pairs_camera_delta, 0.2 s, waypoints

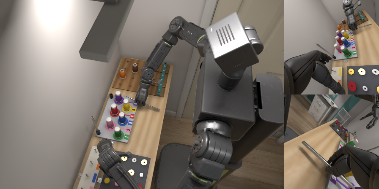R 6 53 1352, -6 54 84, -26 80 -54, 6, tips 13 28 105, 18 47 106, 3 47 105, -11 46 102, -23 43 92. L -146 263 1032, 0 56 83, 39 77 -51, 81, tips 13 10 103, 18 -89 104, 3 -89 105, -11 -90 102, -24 -88 86. Base. Camera 1201, 0 -56 -83

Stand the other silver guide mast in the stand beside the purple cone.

R: position x=-4 y=-35 z=-41 rotation rx=+1.5 ry=-2.6 rz=+2.3 grip=-6 thumb thumb_x=+0 thumb_y=+5 thumb_z=-1 index index_x=-1 index_y=-3 index_z=-1 middle middle_x=+0 middle_y=-1 middle_z=+0 ring ring_x=+0 ring_y=+1 ring_z=+0 | L: position x=+0 y=+0 z=+0 | base forward=+0 left=+0 turn_left=+0.0
